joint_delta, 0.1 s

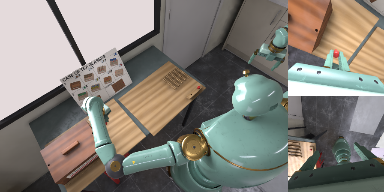R joints 140 78 -97 122 -124 148 -143, 340 -361 317, 1 0 -100, -74 -67 -1, 110. L joints 115 88 -97 89 135 -124 77, 395 575 188, 0 -2 -100, 55 -84 1, 17. Torso joints 301. Base. Camera -43 457 1066, 50 -14 -85, -35 -94 -5

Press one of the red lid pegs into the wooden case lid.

R500500500500500500500500 L482493512383471510391483 B500500500
